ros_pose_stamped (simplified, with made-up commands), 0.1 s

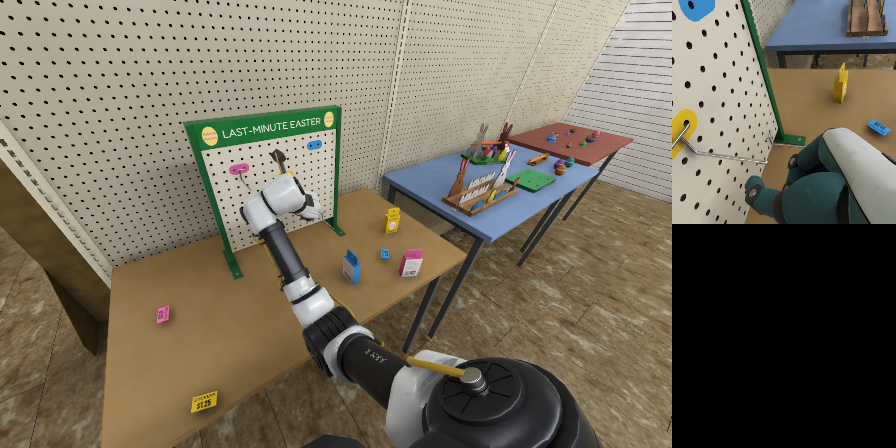R 621 -378 1020, 69 3 -73, -13 -98 -17, 0, tips 46 45 118, 19 32 78, 5 40 64, -10 38 59, -22 38 54. Base. Head -41 35. Camera 85 -61 1438, 59 -53 -61, -65 -76 3
pose: {position: {x: 0.6213, y: -0.3783, z: 1.0204}, orientation: {x: -0.924, y: 0.095, z: -0.365, w: 0.055}}
gripper: {position: 0.0000}
thumb: {thumb_x: 0.0462, thumb_y: 0.0447, thumb_z: 0.1183}
index: {index_x: 0.0194, index_y: 0.0321, index_z: 0.0784}
middle: {middle_x: 0.0052, middle_y: 0.0401, middle_z: 0.0639}
ring: {ring_x: -0.0099, ring_y: 0.0378, ring_z: 0.0590}
little: {little_x: -0.0222, little_y: 0.0377, little_z: 0.0540}
base: {forward: 0.0000, left: 0.0000, turn_left: 0.000}
head: {pan: -0.710, tilt: 0.611}

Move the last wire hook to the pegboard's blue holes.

pose: {position: {x: 0.6175, y: -0.4095, z: 0.9894}, orientation: {x: -0.927, y: 0.096, z: -0.359, w: 0.057}}
thumb: {thumb_x: 0.0460, thumb_y: 0.0448, thumb_z: 0.1183}
index: {index_x: 0.0194, index_y: 0.0320, index_z: 0.0784}
middle: {middle_x: 0.0052, middle_y: 0.0396, middle_z: 0.0646}
ring: {ring_x: -0.0098, ring_y: 0.0380, ring_z: 0.0591}
little: {little_x: -0.0221, little_y: 0.0377, little_z: 0.0540}
